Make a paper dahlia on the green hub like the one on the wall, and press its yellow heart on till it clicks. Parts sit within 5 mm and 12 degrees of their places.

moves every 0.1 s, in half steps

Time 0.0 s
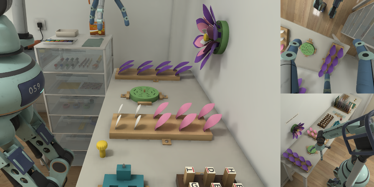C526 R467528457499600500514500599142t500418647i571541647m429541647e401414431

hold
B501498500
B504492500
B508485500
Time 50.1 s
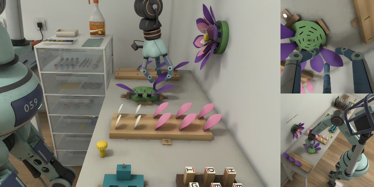C526 R517572435520598505590479539050t500468646i529516646m471516647e456440414

R500510500
R500510500
R500512500
R500514500
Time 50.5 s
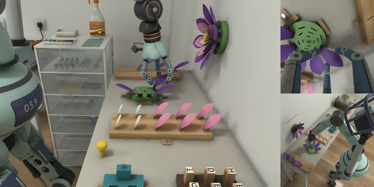C526 R517575435520598505590479539050t500468646i529516646m471516647e458442415

R500512500
R500510500
hold
hold
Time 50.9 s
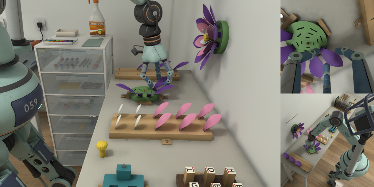C526 R517577435520598505590479539050t500468646i529516646m471516647e459443415

hold
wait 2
Rt500498500i501501500m500501500
Rt500495500i503502500m498502500
Rt500495500i504503500m497503500
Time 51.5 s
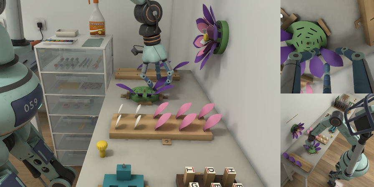C526 R517577435520598505590479539052t500466646i530517646m470517647e459443415

Rt500496500
hold
hold
hold
R500492500
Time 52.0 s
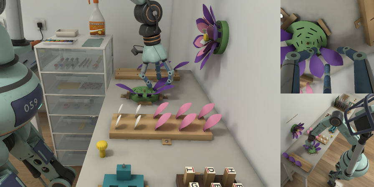C526 R517577435520598505590479539060t500462646i533519647m468519647e459443415

R500472500
R498456502
R496456513500502500500
R492468531500506500500
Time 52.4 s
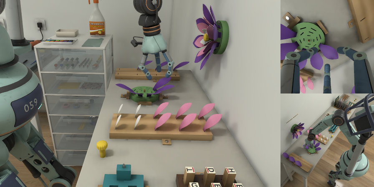C526 R517568437520598505590479538060t500462646i533519647m468519647e454438414

R486482560500512500500
R477490588502518502500
R474496604502522502500
R471498613502524500500
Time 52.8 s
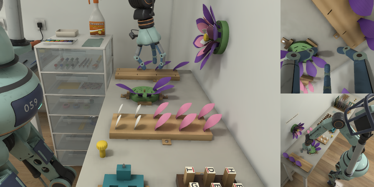C526 R512566456520598503595480525060t500462646i533519647m468519647e451438423

R469500617502524500500
R469500617504524499500
R470502611504522501500
R473504600504520501500
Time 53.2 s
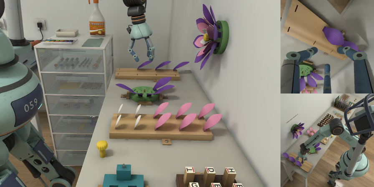C526 R504567484521598500598479505060t500462646i533519647m468519647e448443440

R478508580502518500500
R485514554502512500500
R493524525
R501526506
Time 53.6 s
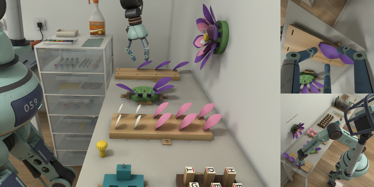C526 R502570491521598500598479500060t500462646i533519647m468519647e448447445

R502514500
hold
hold
hold
hold
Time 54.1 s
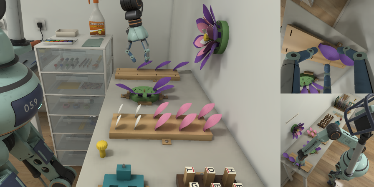C526 R502571491521598500598479500060t500462646i533519647m468519647e449448445

R496512499
R494522499
R496524499
R498522500
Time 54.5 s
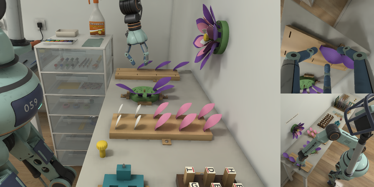C526 R501576491521598500598479500060t500462646i533519647m468519647e450449446

R500516500
R502510500t500505500i496498500m505497500
hold
R500502500t500505500i496498500m505497500
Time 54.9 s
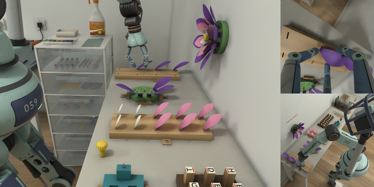C526 R502578491521598500598479500053t500466646i531518647m470517647e450451447

R500502500t500501500i498499500m502499499
hold
Rt500499500
R502500500
hold
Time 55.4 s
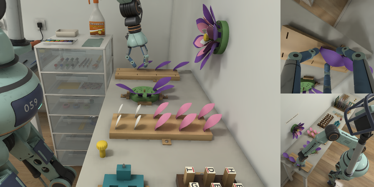C526 R502578491521598500598479500052t500467646i531517647m471517646e451451447

hold
R500498500
R500496500
R500494500
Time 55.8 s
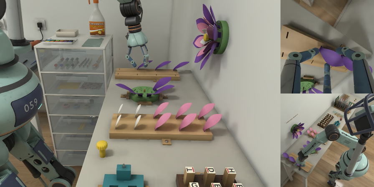C526 R502577491521598500598479500052t500467646i531517647m471516646e451451447

R500490500
R500488500
R500490500
R500494500
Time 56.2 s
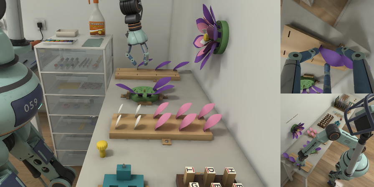C526 R502575491521598500598479500052t500467646i531517647m471516646e450449446

hold
hold
hold
R500480500
R502460498
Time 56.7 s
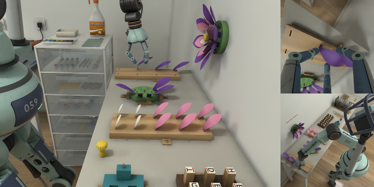C526 R502571491521598500598479500052t500467646i530517647m471516646e448447445

R502458488500492500500
R505468475500482500500
R508478451500466500500
R511488428500450500500
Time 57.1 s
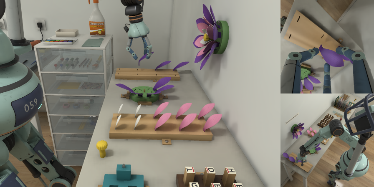C526 R503566483521598504596479519052t500467646i530517647m471516646e447442439

R514494409500438500500
R515498401500432500500
R517498403498432498500
R518500405498432498500
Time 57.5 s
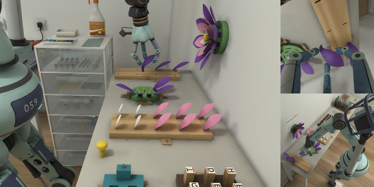C526 R507565462517598514575478563052t500467646i530517647m471516646e449437425

R516502407500434500500
R513502416500440500500
R511506430498448498500
R508514451498462498500
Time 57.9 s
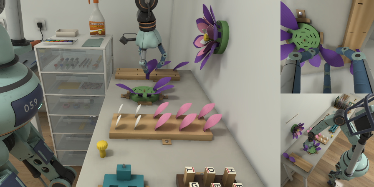C526 R509566445510598520543478588052t500467646i530517647m471516646e452436415

R504522471498478500500
R502530488
R502528498
R500516502
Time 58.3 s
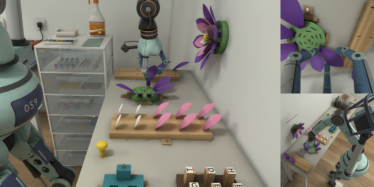C526 R510572442508598520537479590052t500467646i530517647m471516646e456439413

hold
hold
hold
hold
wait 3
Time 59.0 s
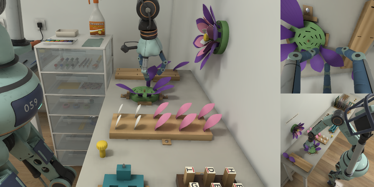C526 R510572443508598520537479590052t500467646i530517647m471516646e456440414

hold
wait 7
R502502498500498502500
R502504498501498504500
R502506498
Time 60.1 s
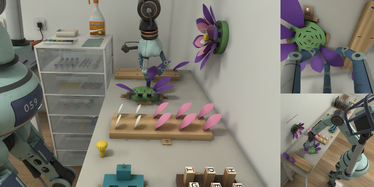C526 R510572442507598520537479590052t500467646i530517647m471516646e457440414

R500508500
R500510500
R500512500
R500512500
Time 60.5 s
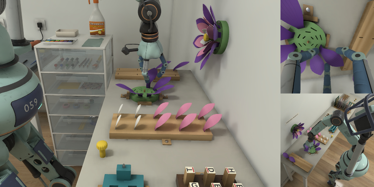C526 R510575442506598520537479591052t500467646i530517647m471516646e458442414

R500512500
R500512500
R500510500
R500506500
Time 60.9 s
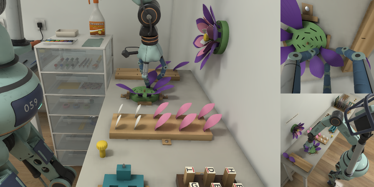C526 R510577442506598520537479591052t500467646i530517647m471516646e459443414

hold
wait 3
Rt500499500i500500499
Rt500497500i501501500m498501500
Rt500496500i502502500m497502500
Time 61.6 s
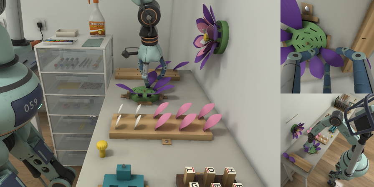C526 R510577442507598520537479591054t500465646i531518646m470517646e459443414

Rm496502500
hold
Rm499501500
hold
R500498500
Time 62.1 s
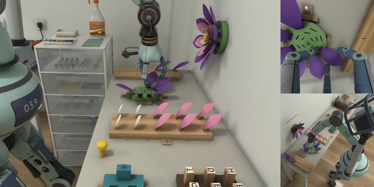C526 R510577442507598520537479591059t500462646i532519647m467519646e459443414

R500482500
R500462500
R501458506500504500500
R504462514500510500500
